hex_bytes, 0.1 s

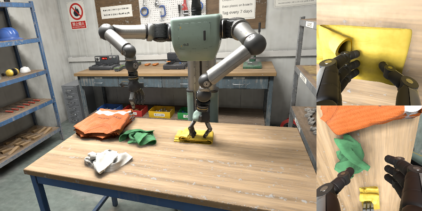R -167 464 1378, 0 100 0, 33 0 94, 65, tips 0 -42 145, 23 40 146, 0 40 146, -23 40 146. L 180 616 1222, -12 99 4, 94 12 -33, 39, tips 0 30 144, 23 -28 146, 0 -27 146, -23 -29 146. Base. Camera 1449, -3 33 94, 100 8 0

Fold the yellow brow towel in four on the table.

8008008008008008007CA8008008008008008008008008008008008007FB7F980A7EF7FD80395A800800800800800800800800800800821800800800800
